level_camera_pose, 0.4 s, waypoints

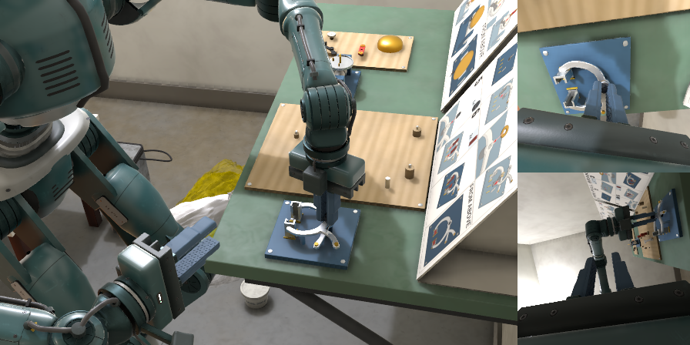R -116 647 662, 64 -1 77, 0 100 1, 25. L 49 813 868, -1 100 -1, 82 0 -57, 9. Base. Camera 1641, -5 64 77, 100 8 0
R471662415564499577500600501025 L512703467499600499582500443009 B500500500

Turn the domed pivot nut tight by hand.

R471662416 L513703467500600498507498400006
